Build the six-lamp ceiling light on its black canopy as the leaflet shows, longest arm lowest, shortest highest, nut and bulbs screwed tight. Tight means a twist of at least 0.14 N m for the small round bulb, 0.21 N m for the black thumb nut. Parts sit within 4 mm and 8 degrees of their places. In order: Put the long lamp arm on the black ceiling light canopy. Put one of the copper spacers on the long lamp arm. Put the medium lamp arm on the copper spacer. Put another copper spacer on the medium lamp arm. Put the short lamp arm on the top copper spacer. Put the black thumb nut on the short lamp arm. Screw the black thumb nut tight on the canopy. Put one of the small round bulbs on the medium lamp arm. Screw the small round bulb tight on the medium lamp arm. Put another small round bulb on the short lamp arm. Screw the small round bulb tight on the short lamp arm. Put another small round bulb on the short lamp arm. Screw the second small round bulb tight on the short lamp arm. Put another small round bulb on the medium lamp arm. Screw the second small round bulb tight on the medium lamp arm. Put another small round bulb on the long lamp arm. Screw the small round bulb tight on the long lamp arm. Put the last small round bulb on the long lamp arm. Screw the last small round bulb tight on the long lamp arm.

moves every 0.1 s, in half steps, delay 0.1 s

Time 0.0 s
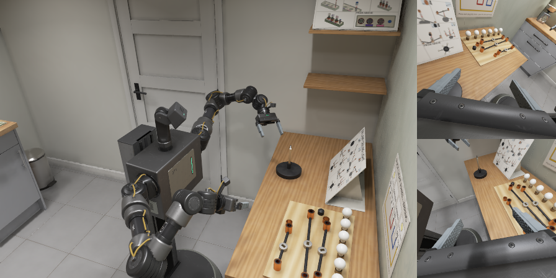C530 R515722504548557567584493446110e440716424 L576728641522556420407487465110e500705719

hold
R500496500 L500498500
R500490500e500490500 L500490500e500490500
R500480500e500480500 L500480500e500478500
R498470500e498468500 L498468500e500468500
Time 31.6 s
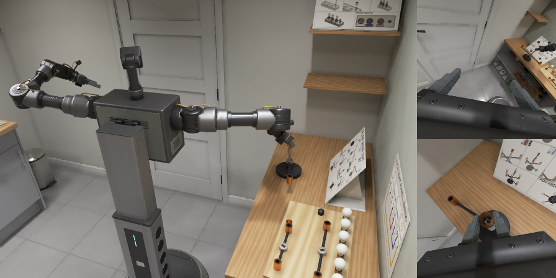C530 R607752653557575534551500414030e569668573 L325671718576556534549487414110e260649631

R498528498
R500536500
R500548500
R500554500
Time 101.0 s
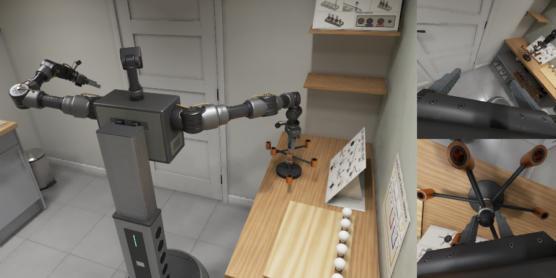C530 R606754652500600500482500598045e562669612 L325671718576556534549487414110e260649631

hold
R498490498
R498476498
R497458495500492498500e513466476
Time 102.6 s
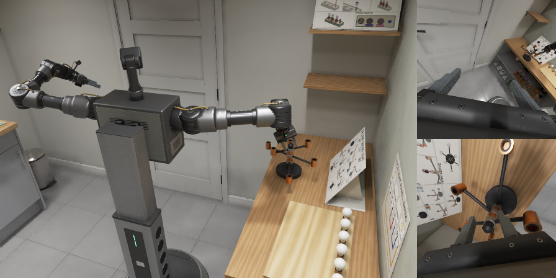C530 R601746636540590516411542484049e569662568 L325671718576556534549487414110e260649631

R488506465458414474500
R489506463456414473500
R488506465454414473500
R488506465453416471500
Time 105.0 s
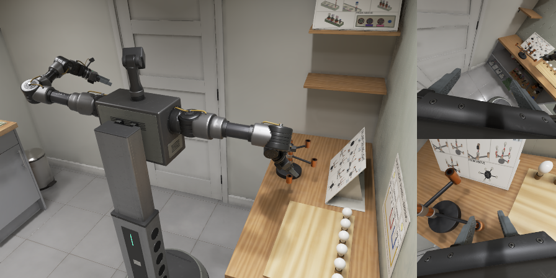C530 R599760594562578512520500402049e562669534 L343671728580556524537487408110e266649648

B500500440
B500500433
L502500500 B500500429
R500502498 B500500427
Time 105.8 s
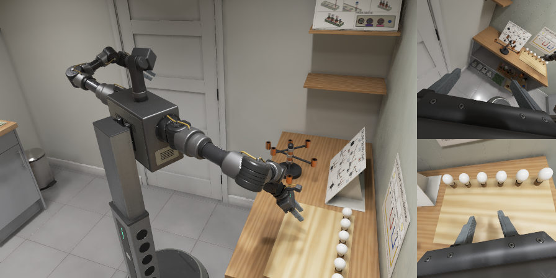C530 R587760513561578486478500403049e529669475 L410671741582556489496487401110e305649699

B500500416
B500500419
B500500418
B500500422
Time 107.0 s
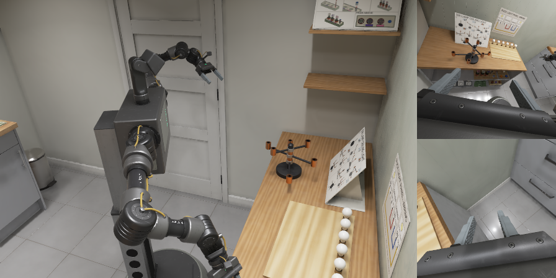C530 R510760419541578452424500435049e439669423 L505671708559556442437487423110e398649737

B500500472
R502500502 B500500480
L498500502 B500500489
R502500502 B499500496
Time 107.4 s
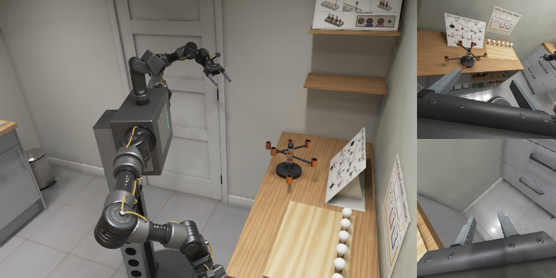C530 R498760412537578449419500441049e425669421 L514671700555556438432487428110e411649738

L498500502 B495500500
B492500501
B494500500
B497500505
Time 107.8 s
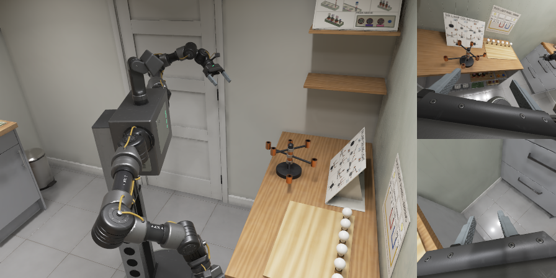C530 R496760412537578449419500441049e423669421 L512671700555556437432487428110e410649738

B500500516
B500500530
R506500503 L504502503 B500500542
L495500505 B500500553
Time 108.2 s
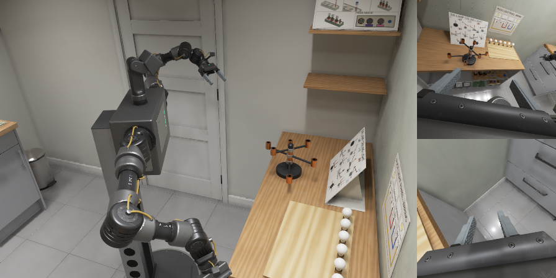C530 R506760418540578451423500437049e429669422 L505671706558556441436487424110e403649738

R500496502 B500500563
R500498502500498500500 B500500569
L500500500 B500500574
B500500575
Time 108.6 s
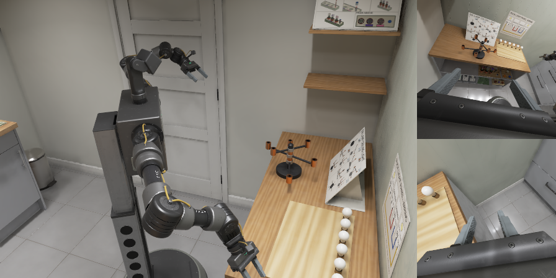C530 R535759441549578460437500422049e458669429 L478671724569556453452487413110e374649734

L500500500 B500500575
R500500500 B500500571
B500500565
B500500557
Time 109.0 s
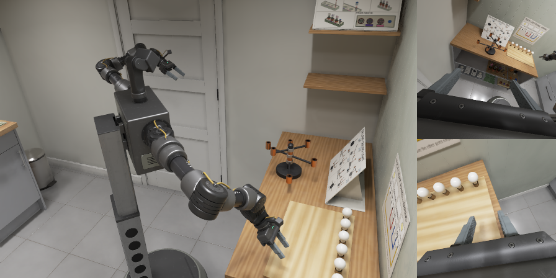C530 R564760473556578472456500410049e491669445 L444671737577556470472487405110e340649723

R498500498 L502500498 B500500548
B500500538
L502500498 B500500525
R500500498 L502500498 B500500512
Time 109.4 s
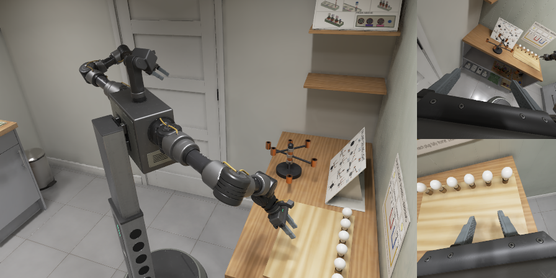C530 R577760495559578480468500405049e511669459 L423671740581556480485487402110e320649712

R499500496500502500500 L504500499 B505500502
B516499499
B529499499
B540500501
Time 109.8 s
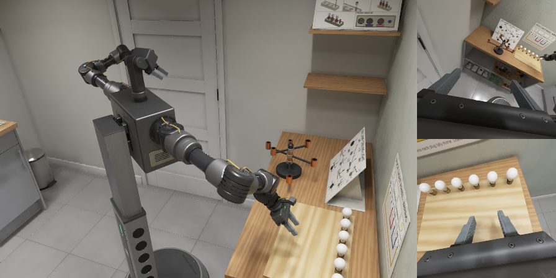C530 R580759498560578480468500405049e515669463 L425670742581555481486487402110e320649713

B549500503
B557500501
L502500502 B562500500
B563500500
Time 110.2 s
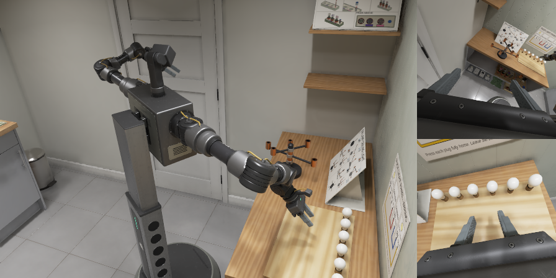C530 R600760511559578480469500405049e533669474 L445671755581556481486487402110e338649723

B562500500
B557500500
B550500500
B541500500
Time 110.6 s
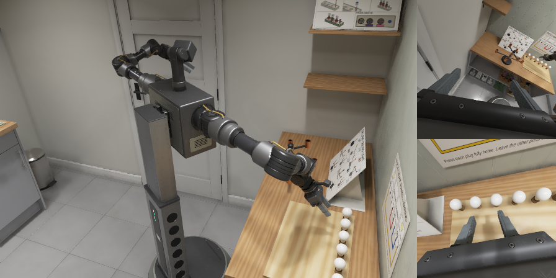C530 R623760525559578480469499405049e555669488 L468671769581556481486487402110e360649737

B529500500
B516500500
hold
hold
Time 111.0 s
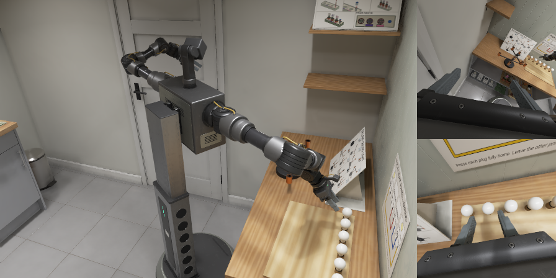C530 R632760531559578480469499405049e567669496 L477671775581556481487487402110e371649745

hold
hold
hold
R515508509502492511514
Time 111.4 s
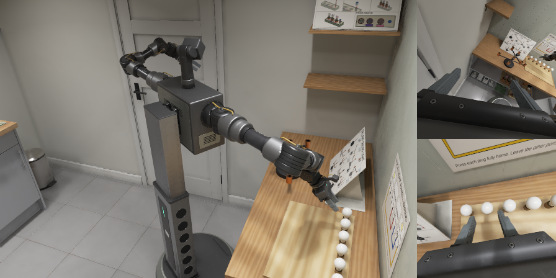C530 R631759531560578480469500405049e567669495 L476671774581556481487487402110e371649745

R525516517506482523500
R547528533508468542500
R561536542510458557500
R563534544507458558500
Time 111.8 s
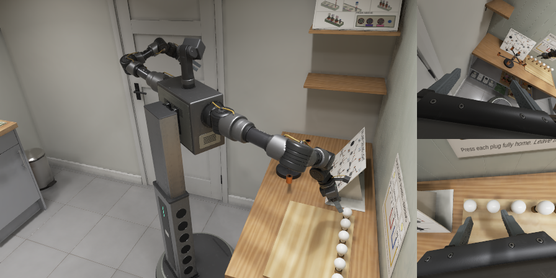C530 R638764535543590492485498401063e572669499 L475670774581555481486487402110e371649745

R554528539503464551500
R545524531500468545500
R534524523499474536500
R525530517498482524500 L494498499
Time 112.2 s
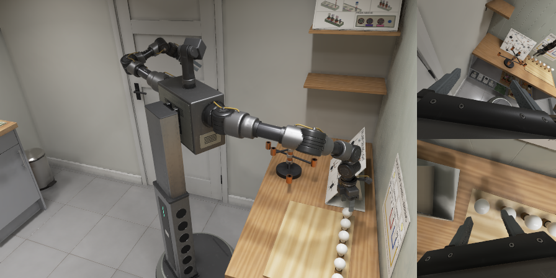C530 R649770543509600501512500401063e590669522 L476671774581556481486487402110e371649745

R514530511497490514500
R506520503
R502508498
hold
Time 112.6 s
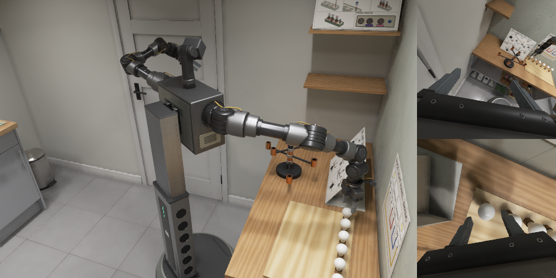C530 R652776545499600500519500402063e598675540 L476671775581556481486487402110e371649745

hold
hold
R500500500
hold
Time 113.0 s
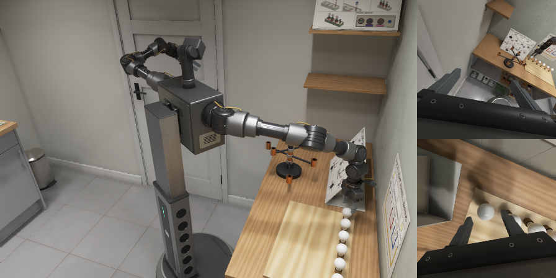C530 R652776545500600500519500402063e598675540 L476671774581556481486487402110e371649745

hold
hold
R498506500
R498516502
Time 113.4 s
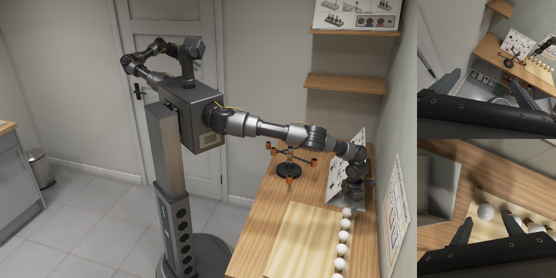C530 R652776545500600500519500402063e598675539 L476671774581556481486487402110e371649745

R500532502
R500542502500502498500
R500546502
R500544502
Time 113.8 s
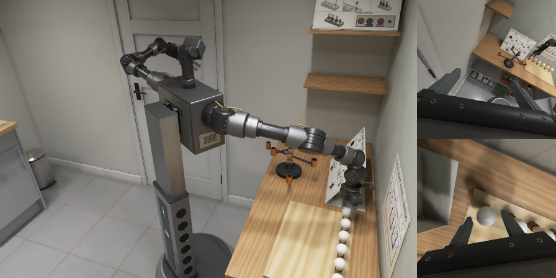C530 R652783545500600500518500402063e598679541 L476671774581556481486487402110e371649745

R500530502
R500514500
hold
R500500500
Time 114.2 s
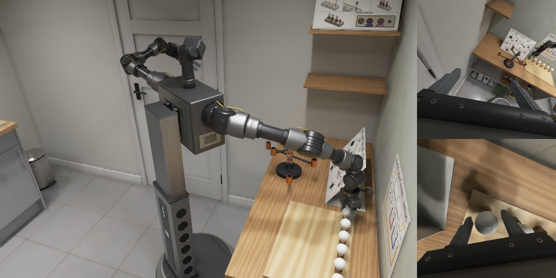C530 R652788545500600500518500402063e597685544 L476671774581556481486487402110e371649745

R500500500500500500475
hold
hold
hold
hold
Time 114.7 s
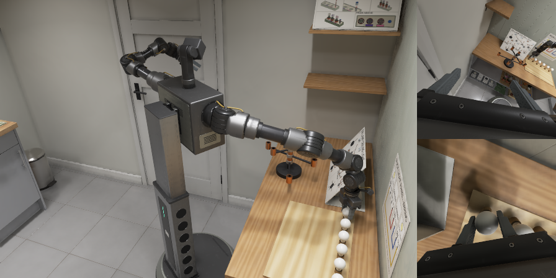C530 R652788545500600500518500402044e597685544 L476671774581556481486487402110e371649745

hold
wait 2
R500488500
R498470502500498500500
R493446513500492500500
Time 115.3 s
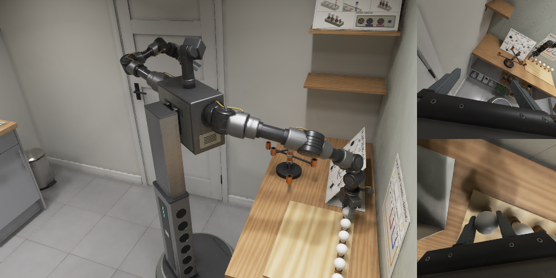C530 R652787545500600500518500402043e598684544 L476671774581556481486487402110e371649745

R484430530500482498500
R471430558498464487500e480444433
R460440582494448477500
R462444595492442466500
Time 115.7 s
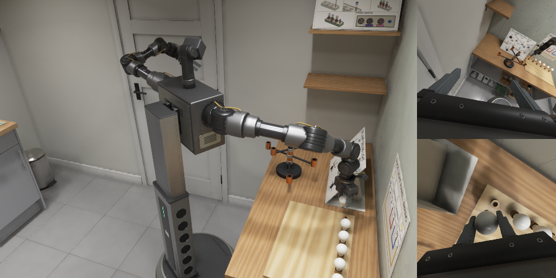C530 R647773554507600499536497407043e596673534 L476671774581556481486487402110e371649745

R462444603492440458500
R464446603490442453500
R468446604489442451500
R470446606488442455500 L502500500
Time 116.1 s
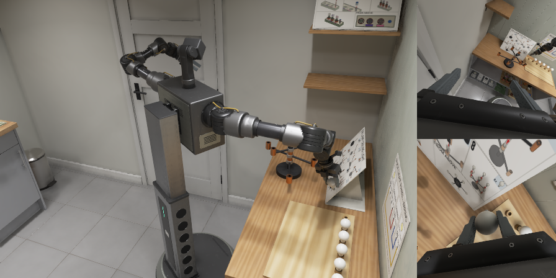C530 R640761575538592502568473431043e592667525 L476671774581556481486487402110e371649745

R469448610487444461500
R471452612486444469500e526482554
R472454617484444479500
R468456616482444488500
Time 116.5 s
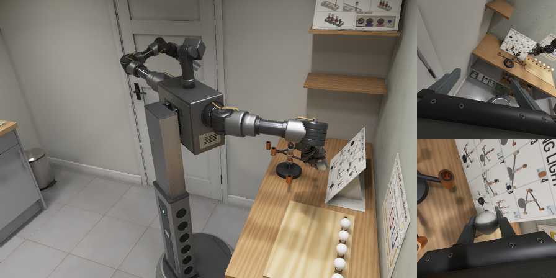C530 R633751598559580514579448467043e595664532 L476671774581556481486487402110e371649745

R462460615481446492500
R457464610481448492500 L498500500
R451464609481446492500e519466591
R443466607480446496500
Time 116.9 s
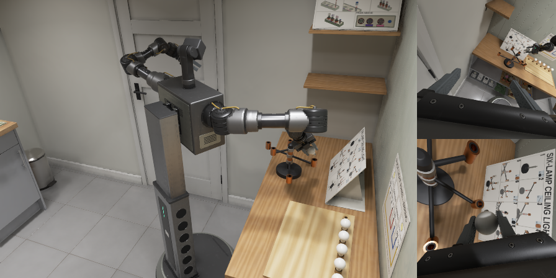C530 R625742622556579526580441506043e600659548 L476671774581556481486487402110e371649745

R437468606478446500500
R432472601472444509500
R427476598466444520500
R422478591460442527500e485452613
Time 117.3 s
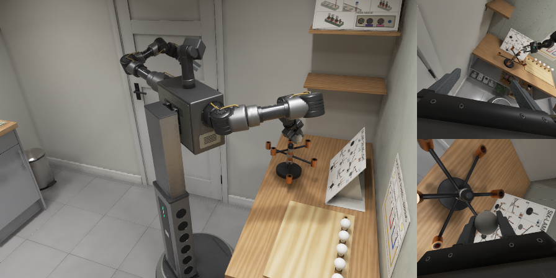C530 R611736644542586531570448549043e602651568 L476671774581556481486487402110e371649745

R418478588456440530500e474452625
R417478586456438530500e460452637
R415480584460436529500e447460641
R418494578469438523500
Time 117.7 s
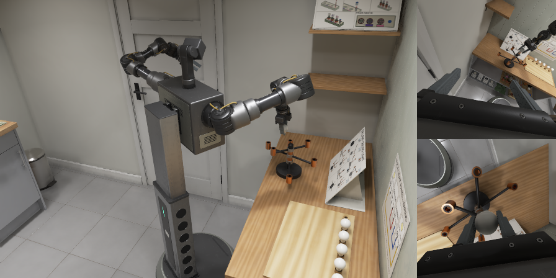C530 R594731663512598513546483587043e596641595 L476671774581556481487487402110e371649745

R428516570479444516500
R453552546488462508500
R476580522496480501500
R490580508
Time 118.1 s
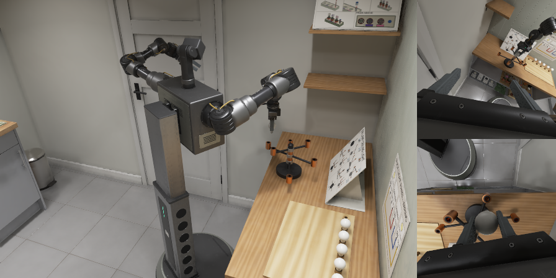C530 R580738676500600500514500599043e586641618 L475671775581556481486487402110e371649745

R500556502502498500500
R502532498
R500514498
R500504500
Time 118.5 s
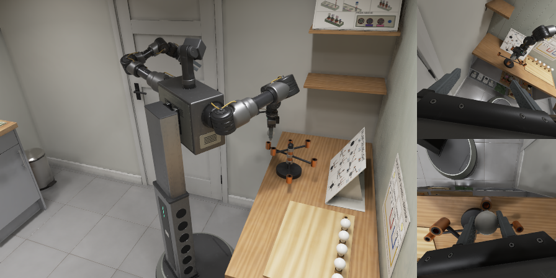C530 R580749676499600500512500599043e586650622 L476671774581556481486487402110e371649745

hold
hold
hold
hold
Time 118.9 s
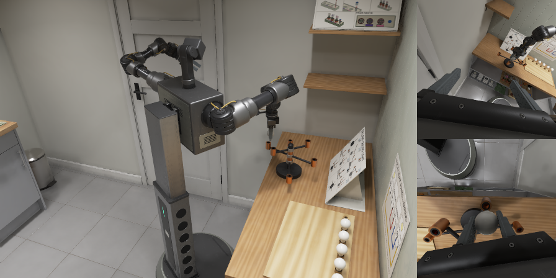C530 R580749677500600500512500599043e586651622 L476671775581556481486487402110e371649745

hold
hold
R498500500500498500500
R498500500500494500500
R496502499500488500500
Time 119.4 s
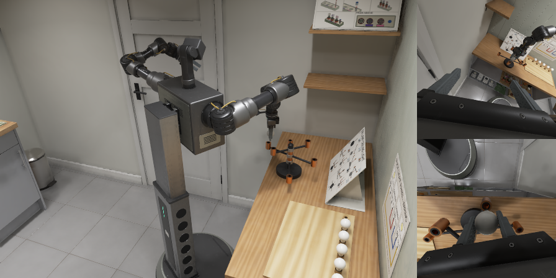C530 R580749677500600500511500599043e586651622 L476671774581556481486487402110e371649745

R494502501500482500500
R491504502500478500500
R493508503500480500500
R494510501500484500500
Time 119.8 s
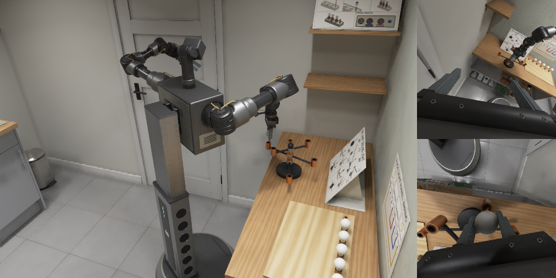C530 R578750677500600500498500600043e586650623 L476671774581556481486487402110e371649745

R494510501500486500500
R496510499500488498500
R498512500
R500512500
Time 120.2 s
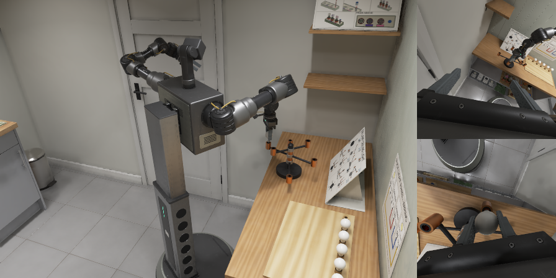C530 R578752677501600500489500599043e585651624 L476671774581556481486487402110e371649745

R500512500
R500510498
R500510498
R500512500
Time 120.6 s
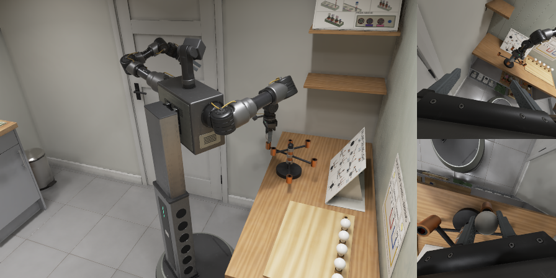C530 R577755677500600500489500599043e585653624 L476671775581556481486487402110e371649745

R500512500
hold
R500500500
hold
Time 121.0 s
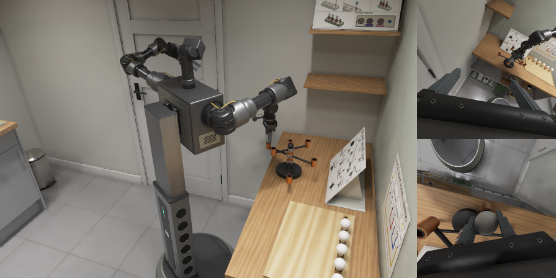C530 R577756677501600500489500599043e585654625 L475671774581556481486487402110e371649745

hold
hold
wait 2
R502500498498532502500
R502500498498566502500
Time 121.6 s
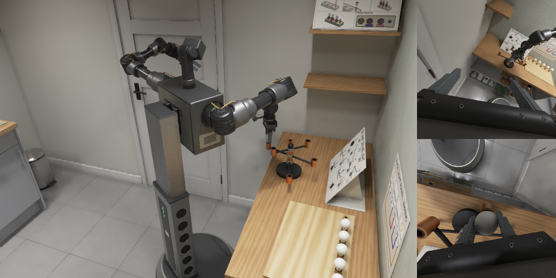C530 R577756677501600500489500599043e585654625 L476671774581556481486487402110e371649745

R502500498498594500500
R503500496498610500500
R501502496498618500500
R501502496498620500500
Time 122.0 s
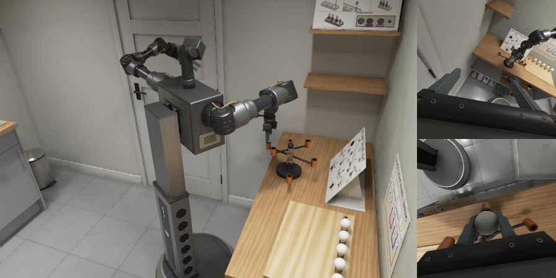C530 R577756677500600500549500587043e586659623 L476671775581556481486487402110e371649745

R499502496500620500500e503512496
R499502496500618500500
R499502496500618502500e500500498
R499502496500618500500e502498498
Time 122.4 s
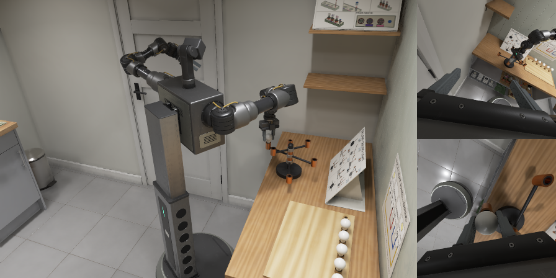C530 R577756677500600500598500518043e587663623 L476671775581556481486487402110e371649745

R499502496500620500500e498498500
R496502497500620500500e500500502 Le500502500
R496502497498618500500e502502502
R496502497498618500500e502502502
